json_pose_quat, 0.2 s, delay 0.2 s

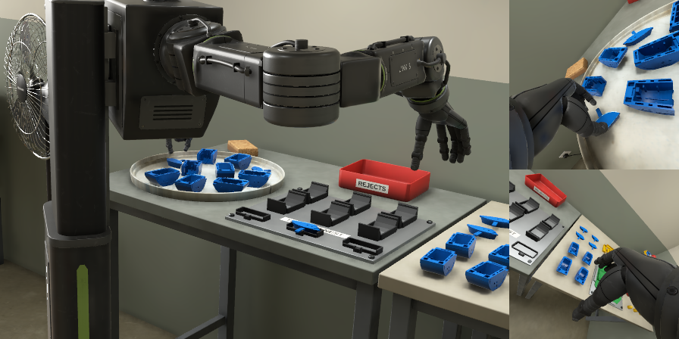R 448 -310 252, 0 0 -100, 91 42 0, 81, tips 13 -10 103, 18 89 104, 3 90 105, -11 90 102, -24 88 86. L 219 576 57, 0 0 -100, -92 -39 0, 23, tips 12 -15 105, 13 -64 105, 5 -37 62, -9 -34 56, -18 -33 50. Base. Camera -223 -1319 553, 32 91 -27, 95 -32 4
{"right": {"position": [0.448, -0.310, 0.252], "rotation": [0.001, 0.540, 0.842, 0.001], "gripper": 0.081, "thumb": [0.013, -0.010, 0.103], "index": [0.018, 0.089, 0.104], "middle": [0.003, 0.090, 0.105], "ring": [-0.011, 0.090, 0.102], "little": [-0.024, 0.088, 0.086]}, "left": {"position": [0.219, 0.576, 0.057], "rotation": [0.002, -0.833, 0.554, -0.001], "gripper": 0.023, "thumb": [0.012, -0.015, 0.105], "index": [0.013, -0.064, 0.105], "middle": [0.005, -0.037, 0.062], "ring": [-0.009, -0.034, 0.056], "little": [-0.018, -0.033, 0.050]}, "base": [0.000, 0.000, 0.000]}

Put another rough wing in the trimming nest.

{"right": {"rotation": [0.001, 0.540, 0.842, 0.002]}, "left": {"position": [0.217, 0.574, 0.044], "rotation": [-0.003, -0.833, 0.554, 0.000], "gripper": 0.022, "thumb": [0.012, -0.017, 0.105], "index": [0.013, -0.063, 0.105], "ring": [-0.009, -0.034, 0.055], "little": [-0.017, -0.033, 0.049]}}
